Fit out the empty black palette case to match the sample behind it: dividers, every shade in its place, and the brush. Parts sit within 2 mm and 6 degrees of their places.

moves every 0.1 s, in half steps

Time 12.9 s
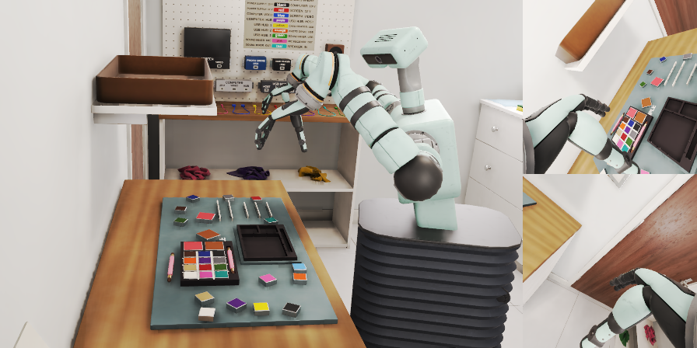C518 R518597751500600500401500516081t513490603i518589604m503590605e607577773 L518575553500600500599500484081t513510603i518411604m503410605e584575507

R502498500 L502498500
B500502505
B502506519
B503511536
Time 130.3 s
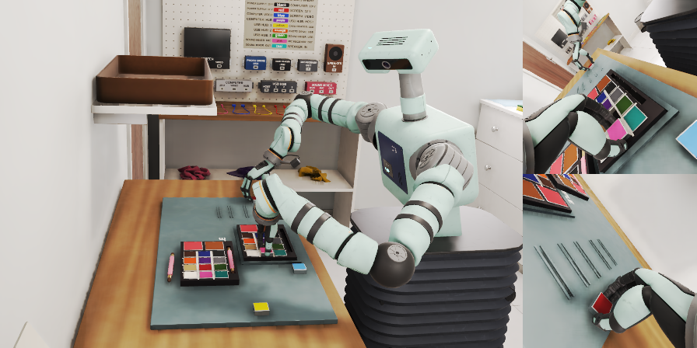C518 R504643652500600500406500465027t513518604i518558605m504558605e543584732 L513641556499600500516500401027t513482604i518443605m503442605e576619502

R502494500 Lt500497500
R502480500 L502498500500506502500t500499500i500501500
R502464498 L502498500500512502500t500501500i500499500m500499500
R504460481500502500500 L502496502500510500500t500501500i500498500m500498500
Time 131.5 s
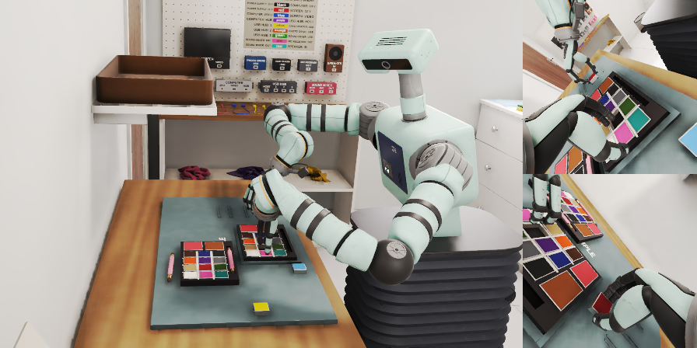C518 R508636604500600501403501476027t513519604i518558605m504558605e518587687 L512637556499600500518500402041t513487604i518434606m503434605e575617501

R514496378498508500500 L466476487500468500500
R512498379498508500500 L440486478500450500500e484502510
R513498381498508500500 L420494472500436502500
R512502395498506500500 L412496470500428502500
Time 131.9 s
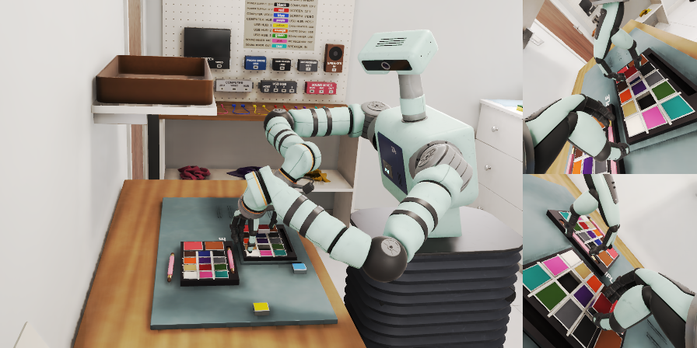C518 R510636577501600501402501482027t513519604i518558605m504558605e519586657 L497636550500600500555500417041t513487604i518434606m503434605e572616502

R510504414498504502500 L412494470500426502500
R508506441497504503500 L412496472500426502500
R504508464 L412496470498426502500
R501504484 L412496470498426502500
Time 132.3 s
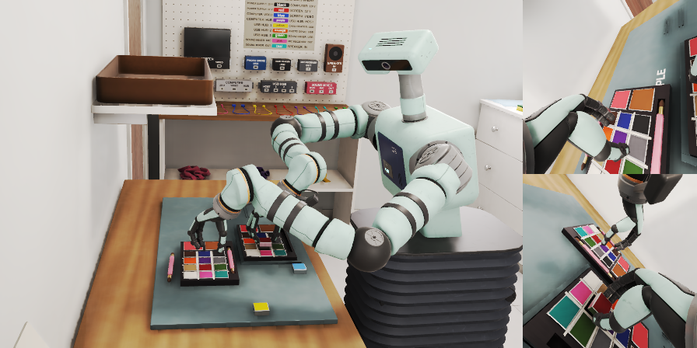C518 R512638564500600501401500484027t513519604i518558605m504558605e524588643 L477635543501600500591500459041t513487604i518434606m503434605e564613507

R500500498498500500500 L414498472498428502500
L423504474498436502500
R502496502 L436510479498446502500
L454510485498460502500
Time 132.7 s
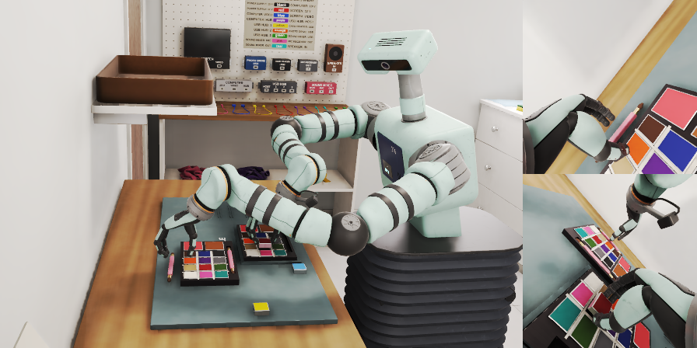C518 R511638564500600500401500485027t513519604i518558605m504558605e525588642 L461637538501600501600499502041t513487604i518434606m503434605e555610516

L471508490497474503500
L487502497497486503500
hold
hold
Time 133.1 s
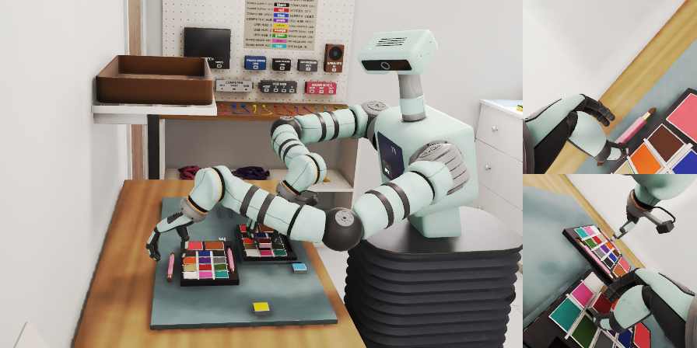C518 R512638564500600500401500485027t513519604i518558605m504558605e525588642 L458638536500600500599500511041t513487604i518434606m503434605e552609520

hold
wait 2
R501496504
R501496506 L503496503
hold
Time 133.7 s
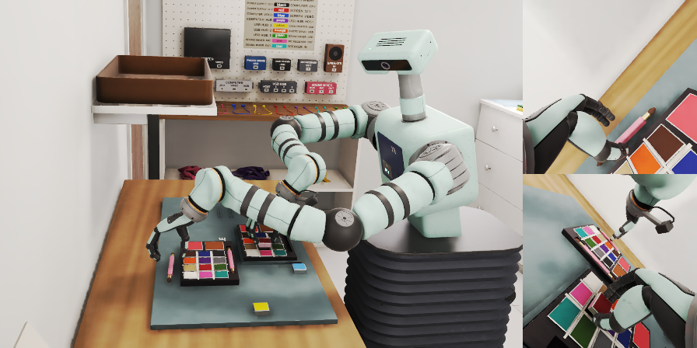C518 R511638564500600500401500485027t513519604i518558605m504558605e524588642 L458638537500600500599500511041t513487604i518434606m503434605e552609520

L503496503
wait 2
R502502502499498494500 Lt500494500i500506500m500505500
R500506502496496491500 L503498503t500488500i500511500m500511500
R501506504 L503500503t500496500i500502500m500501500
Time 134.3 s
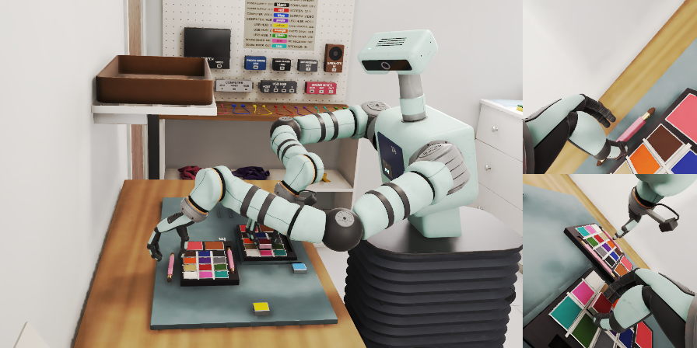C518 R511639564504600499402503483027t513519604i518558605m504558605e524589643 L458639537500600500599500511030t513482605i518439606m503439605e552609520

R501502504 Lt500495499i500502499m500501500
R500498502503500503500 L502498502t500498500i500505500m500504500
R502498502503500505500 L502498502t500497500i500505500m500505500
R504498501503500505500 L502500502t500497500i500504500m500505500
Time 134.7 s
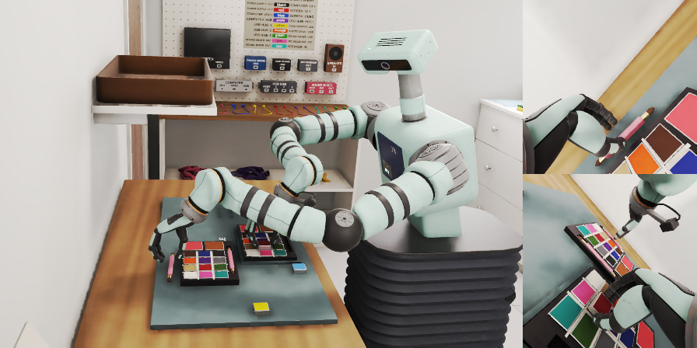C518 R511640564502600500402502483027t513519604i518558605m504558605e524590643 L458639537499600500599500511022t513478604i518444606m503443605e552609520

R504498501503500505500 L502502502m500501500
R502498502503500503500 L502508502t500497499i500503499
L502514502t500501500i500501500m501500500
L503512503t500498500i500502500m500502500
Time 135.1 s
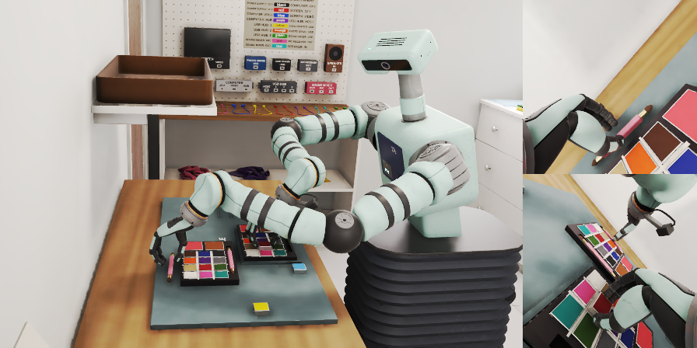C518 R511640564500600502401500483027t513519604i518558605m504558605e525589642 L458642537500600500599500511017t513475604i518447605m503445605e552610520

L503508503
Lt500500501i500499500m500501500
hold
hold
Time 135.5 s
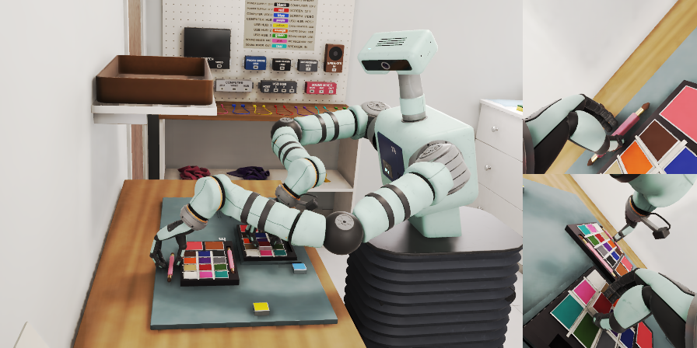C518 R511640564500600502401500483027t513519604i518558605m504558605e525589642 L458643537500600500599500511016t513475605i518447605m503446605e552611520

hold
R502498502500494502500t500502500i500498500 Lt500494500i500504500m500505500
R502498502502488502500t499500500i500499500m500499500
Rt500499500i500501500m500501500 Lt500493499i500505500m500505500
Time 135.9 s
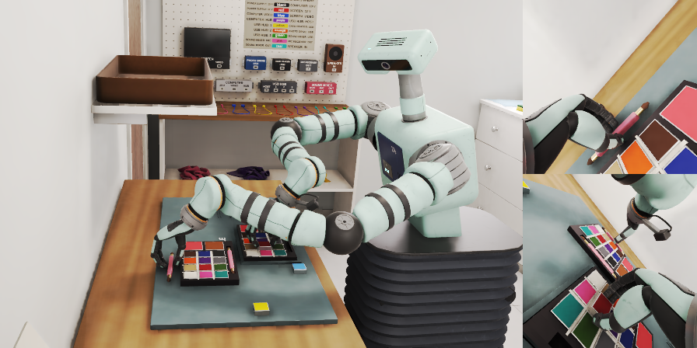C518 R511640564499600503402500478027t513518604i518558605m504558605e524589642 L458643537500600500599500511010t513472605i518449605m504450605e552611520

Rt500498500i500502500m500502500 L502496502t500494499i500505500m500505500
Rt500498500i500503500m500503500 Lt500499500i500503500m500501500
Rt500497500i500504500m500504500 Lt500495498i500502499m500501499
Rt500492500i500509500m500508500 Lt500494498
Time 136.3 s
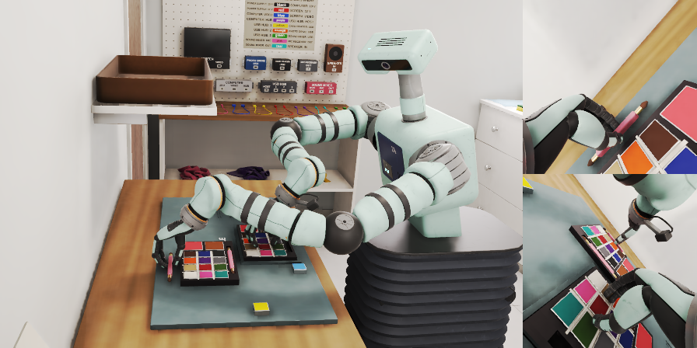C518 R511640564499600503403500478032t513517604i518561605m504561605e524590643 L458643537499600500599501511007t513471605i518451606m504451606e552611520

R503494503t500491500i500510500m500507500 Lt500492498i500503499m500503499
R503484503498506500500t500491500i500509500 Lt500494499
R501472506498510500500t500498500i500503500
R503474522t500501500i500499500
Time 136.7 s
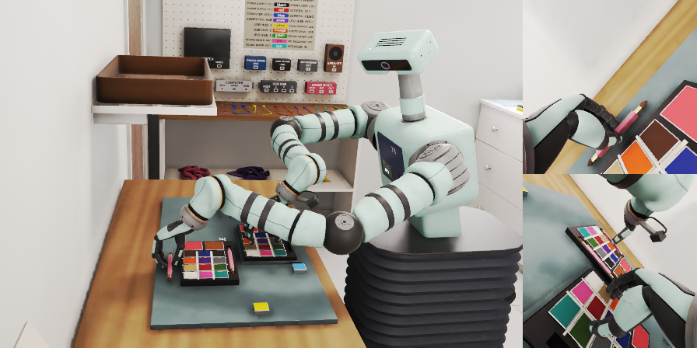C518 R511638565499600502402500481049t513508604i518571605m503568605e524588642 L458643537500600500599500511007t513470605i518451606m503451606e552611520

R504478544498496500500t500503500 L502494502
R502478577500486498500i500498500 L503478503
R502476604500482498500 L505462505
R502474614500480498500 L517460513500500498500
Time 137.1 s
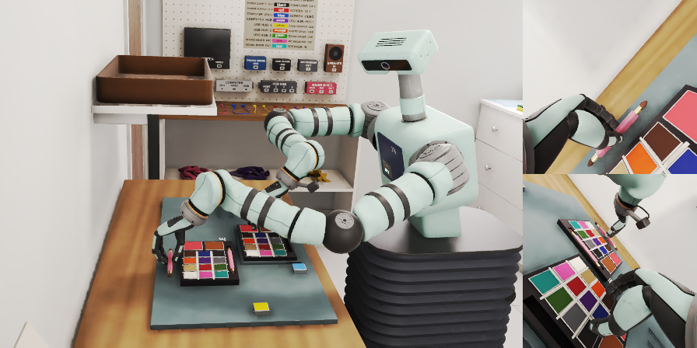C518 R512633580499600501404499473045t513510604i518568605m503568605e519585659 L458640537500600500599500511007t513470605i518451606m503451606e552610520

R502472614502478498500 L534464523
R504472614502478498500 L559472538502498498500
R504474614502480500500 L582480550501498496500
R502474614502480500500 L594488557501498494500
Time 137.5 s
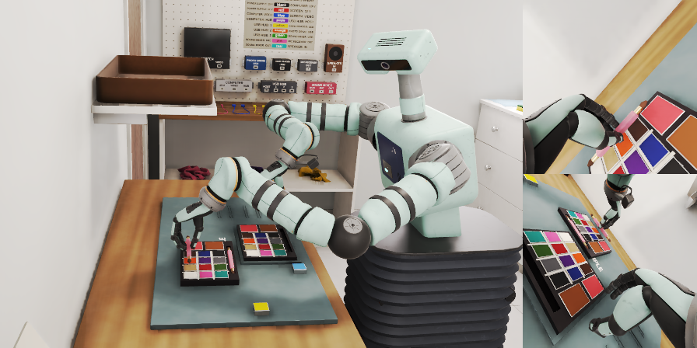C518 R512628604499600500409499458045t513510604i518568605m503568605e518583688 L470634544501600500599499512006t513470605i518451606m503452606e557612515

R502472614500480498500 L597494561
R502472614500480498500 L598498563501498494500
R502474612502480500500 L598498563502498491500e515512493
R501476600502482500500 L597498561
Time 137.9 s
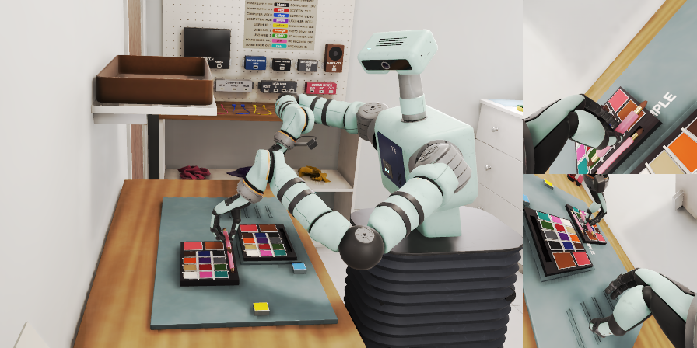C518 R513622629499600500417499445045t513510604i518568605m503568605e531581717 L491634557504600501599496514006t513470605i518451606m503452606e562615510

R501478582502484500500 L597498561501500494500
R503484559502488498500 L597498561500498492500
R502490538500492498500 L594498557502498491500
R500494520 L583506552
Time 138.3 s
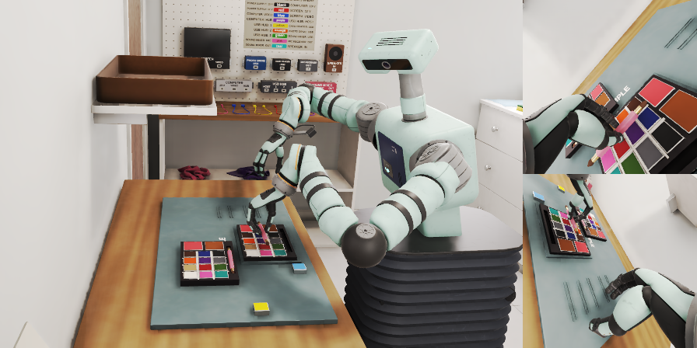C518 R513619643500600500422500437045t513510604i518568605m503568605e544577731 L513634570507600501599493515006t513470605i518451606m503452606e562612509

L569512542501500494500e488494509
R500496500 L552512530
L535510521
L519504510
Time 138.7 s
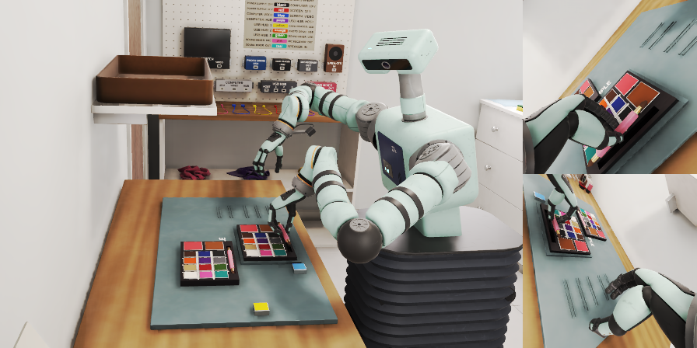C518 R513619644500600500422500437045t513510604i518568605m503568605e545576732 L524637577509600501598491515006t513470605i518451606m503452606e560611510

hold
L502498502502498498500
hold
L502496500500500500500
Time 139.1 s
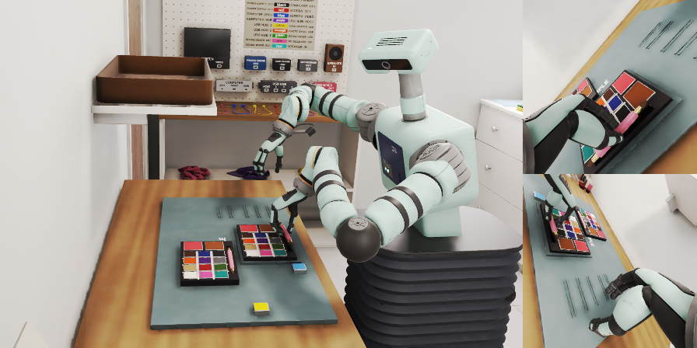C518 R513619644500600500422500437045t513510604i518568605m503568605e545576732 L525637578510599502598489515006t513470605i518451606m503452606e560610510

hold
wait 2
R503498497 L502498498
hold
hold
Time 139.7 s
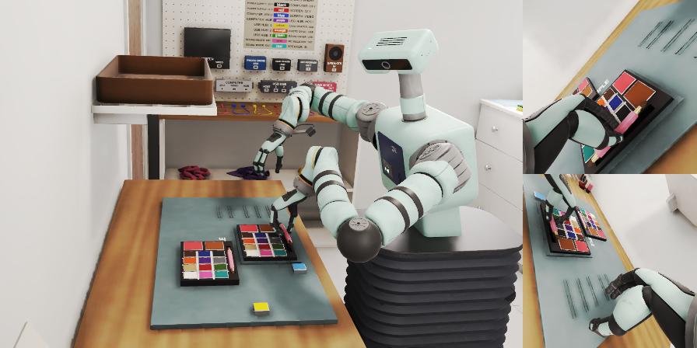C518 R513619643500600500422500437045t513510604i518568605m503568605e544576732 L524637578510599502598489515006t513470605i518451606m503452606e560610510

R502496500
hold
L504500501504504501500
L504508501511508502500
L504512499511508502500
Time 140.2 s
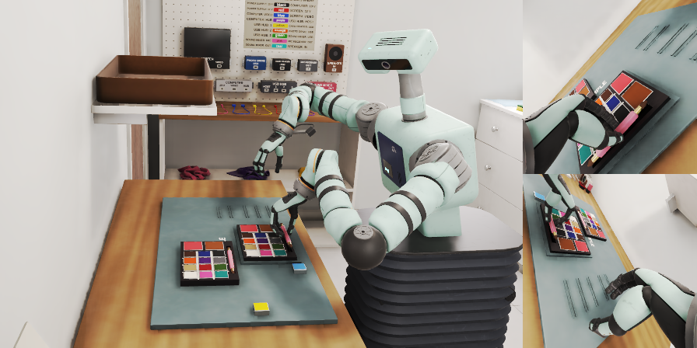C518 R513619644500600500422500437045t513510604i518568605m503568605e544576732 L525639578510599506599489511006t513470605i518451606m503452606e563614509

L502508500
L502504500501502504500
L504502499500500508500
L504500501499500513500
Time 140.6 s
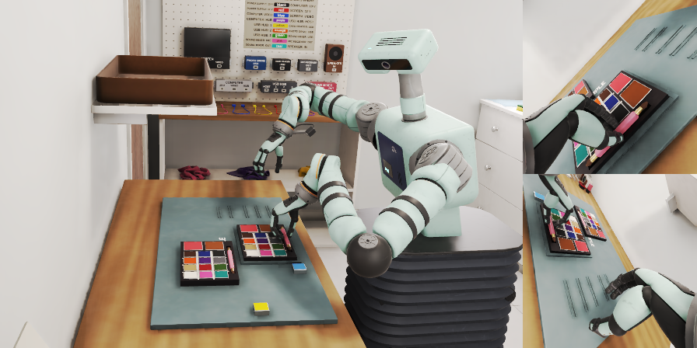C518 R513619643500600500422500437045t513510604i518568605m503568605e544576732 L525640578506600507599494510006t513470605i518451606m503452606e566618509

L506500501497500513500e511522504
L508500498498500511500
hold
L502498498
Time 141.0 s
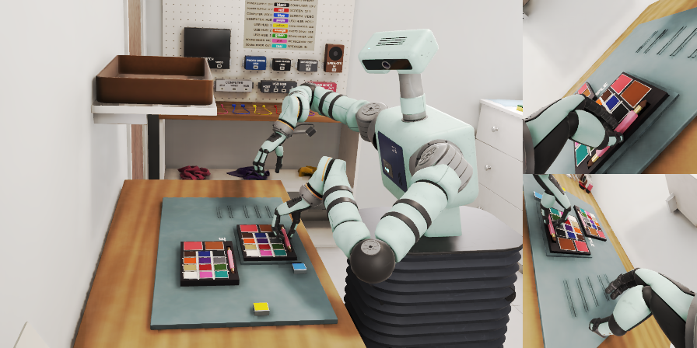C518 R513619643500600500422500437045t513510604i518568605m503568605e544576732 L525640578500600506600500509006t513470605i518451606m503452606e568621509

hold
hold
Lt501495498i500503499m500502499
Lt500498500i500501500m500501500
Lt500501500i500499500m500499500
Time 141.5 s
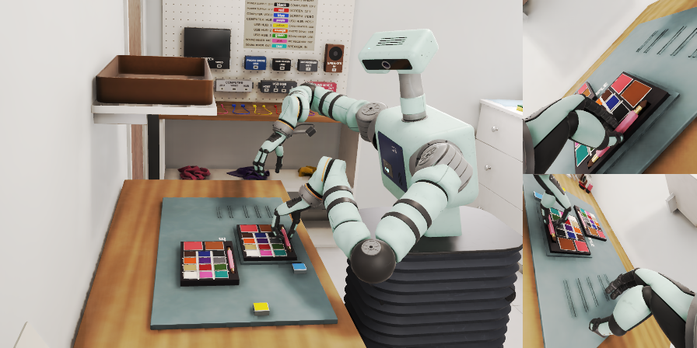C518 R513619643500600500422500437045t513510604i518568605m503568605e544576732 L525641577500600506600500510007t513471605i518451606m503452606e568621509

Lt500501500i500498500m500498500
Lt500502500i500498500m500498500
Lt500502500i500497500m500497500
Lt500506500i500495500m500494500
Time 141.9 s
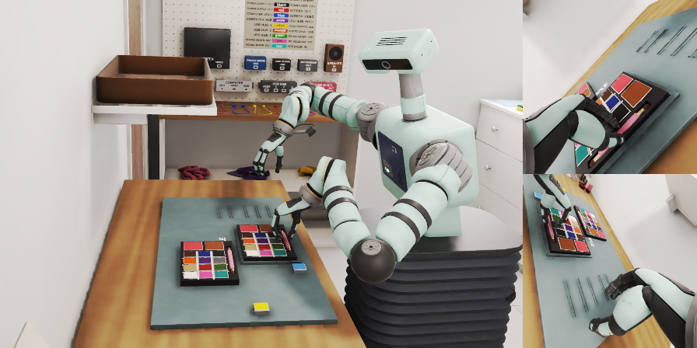C518 R513619643500600500422500437045t513510604i518568605m503568605e544576732 L525640577500600506600500510011t513473605i518449606m503450605e568621509

Lt500510499i500489499m500489499
Lt500513499i500482499m500482499
Lt500512499i500484499m500482499
Li500493500m500484499
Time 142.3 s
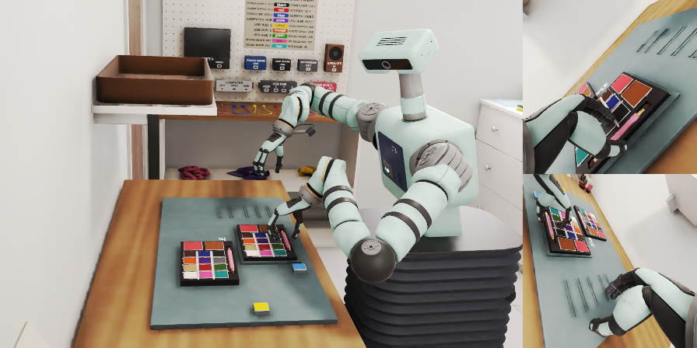C518 R513619643500600500422500437045t513510604i518568605m503568605e544576732 L525640577500600506600500510040t513485605i518433605m503434604e568621509

Lt500503500i500500501m501489500
Lm501494500
Lm500503501
Lm500507501
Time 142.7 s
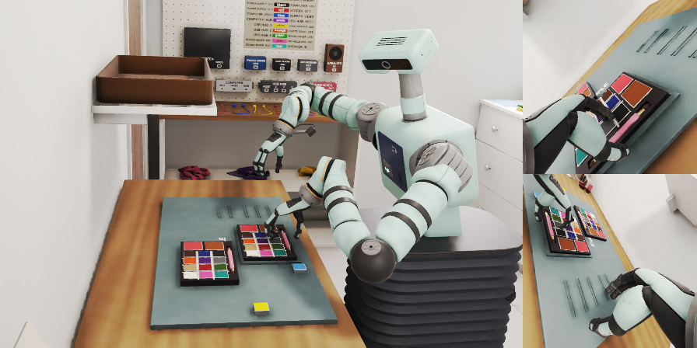C518 R513619643500600500422500437045t513510604i518568605m503568605e544576732 L525640577500600506600500510048t513489605i518432605m504424604e568621509

Li500501500m499508501
Lm499507501
Lm500506501
L504496501
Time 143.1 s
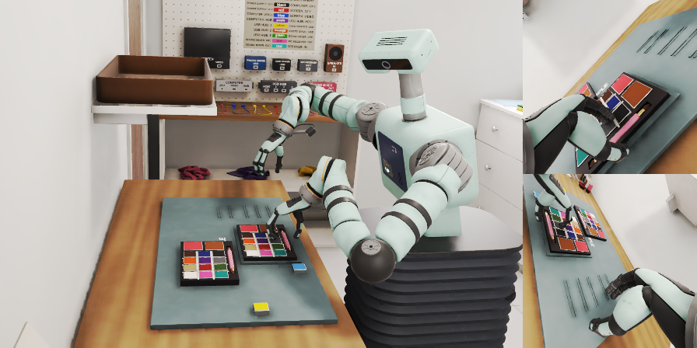C518 R513619643500600500422500437045t513510604i518568605m503568605e544576732 L525640577499600506600500510044t513488605i518433606m503432605e568621509

L504486501
L503474497
L504472481500498500500m500499500
L507476458498498500500m500498500
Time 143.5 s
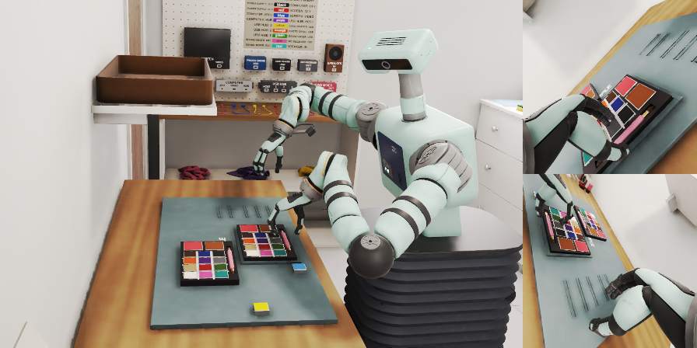C518 R513619644500600500422500437045t513510604i518568605m503568605e544576732 L525636576499600506599500510042t513488605i518433606m504435606e567617507

L506478425498498498500
L504474397498498498500e578480436
L508470386498498500500e595478436
L514468386496496501500e600468443
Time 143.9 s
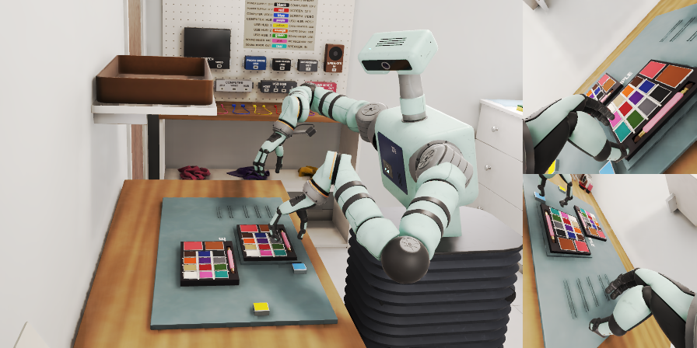C518 R513619643500600500422500437045t513510604i518568605m503568605e544576732 L526631555500600505599500511043t513488605i518433606m504433606e583612494

L523468389e604462453
L530468391496496499500e606468462
L528470392496496499500e595478477
L520470393496496499500e579492489
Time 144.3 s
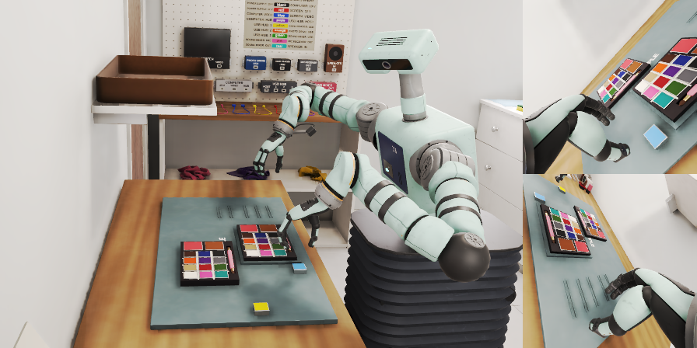C518 R513619643500600500422500437045t513510604i518568605m503568605e544576732 L531624531500600503599500514043t513488605i518433606m504433606e607605485

L514474405496496499500e555504498
L513476419e539508502
L510484441
L506490462496498501500
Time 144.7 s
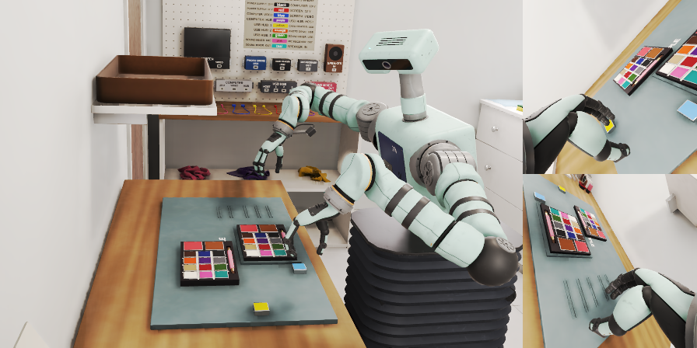C518 R513619643500600500422500437045t513510604i518568605m503568605e544576732 L533620513500600501599500515043t513488605i518433606m504433606e617606485

L504492481
hold
L502498502500498498500
L502498502
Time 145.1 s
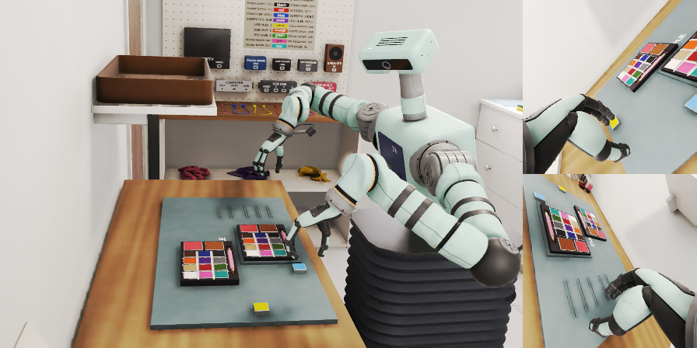C518 R513619643500600500422500437045t513510604i518568605m503568605e544576732 L534619510500600500599500516043t513488605i518433606m504433606e618606485

hold
hold
hold
hold
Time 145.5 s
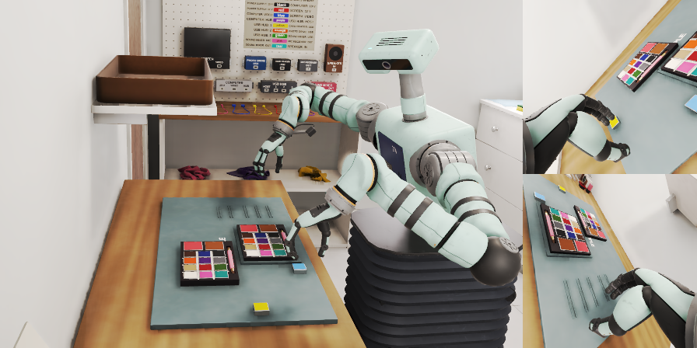C518 R513619643500600500422500437045t513510604i518568605m503568605e544576732 L534619510500600500599500516043t513488605i518433606m504433606e618606485

hold
hold
hold
hold
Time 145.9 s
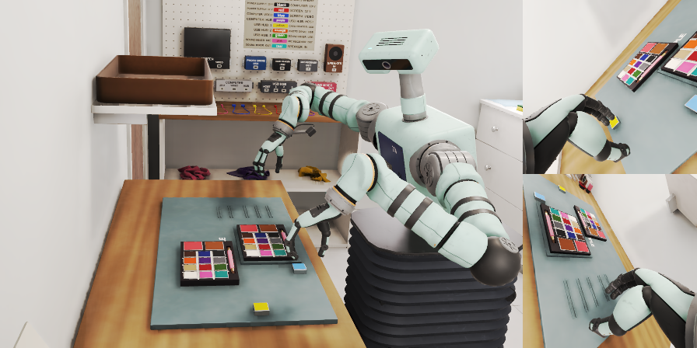C518 R513619643500600500422500437045t513510604i518568605m503568605e544576732 L534619510500600500599500516043t513488605i518433606m504433606e618606485

done
